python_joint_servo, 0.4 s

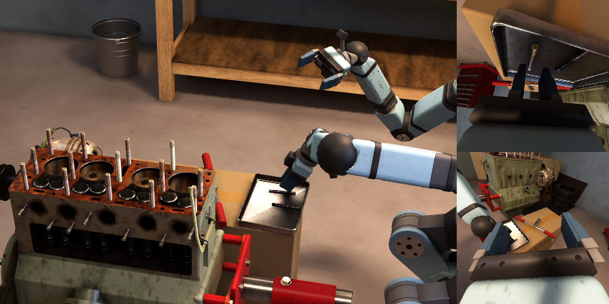R joints 31 24 -10 126 -121 60 -25, 570 -180 987, 66 75 -7, 72 -61 33, 94. L joints 100 10 -120 97 -115 62 -79, 607 0 710, 47 2 -88, -5 100 0, 26. Torso joints 82. Camera 440 1823 2032, 16 -82 -56, -98 -20 2
right.servo_j([0.541, 0.417, -0.177, 2.204, -2.117, 1.043, -0.433])
right.gripper.move(0.094)
left.servo_j([1.737, 0.175, -2.100, 1.697, -2.012, 1.088, -1.374])
left.gripper.move(0.026)
torso.move(0.082)

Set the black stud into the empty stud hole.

left.servo_j([1.802, 0.280, -2.099, 1.847, -2.016, 1.114, -1.355])
